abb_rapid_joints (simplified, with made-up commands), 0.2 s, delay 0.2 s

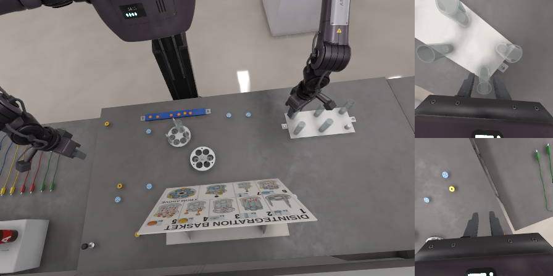R joints 109 68 -123 110 -73 1 -24, 420 -338 157, 0 0 -100, -44 -90 0, 23. L joints 95 87 -127 102 -59 -6 -51, 343 464 55, 0 0 -100, 44 -90 0, 40. Torso joints 815. Base. Camera 716 123 790, -40 -2 -92, 14 99 -9
T_ROB_R: MoveAbsJ [108.7,68.0,-123.4,110.2,-72.6,1.0,-23.5], v10, fine, tool0;
T_ROB_R: g_MoveTo 22.6;
T_ROB_L: MoveAbsJ [95.2,87.2,-126.5,102.4,-58.9,-6.2,-50.7], v10, fine, tool0;
T_ROB_L: g_MoveTo 40.2;
Set_torso [815.0];
Set_base [0.0,0.0,0.0];

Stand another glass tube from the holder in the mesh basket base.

T_ROB_L: MoveAbsJ [95.2,87.2,-126.5,102.4,-58.9,-6.3,-50.7], v10, fine, tool0;
T_ROB_L: g_MoveTo 19.6;
Set_base [-0.1,0.0,0.0];
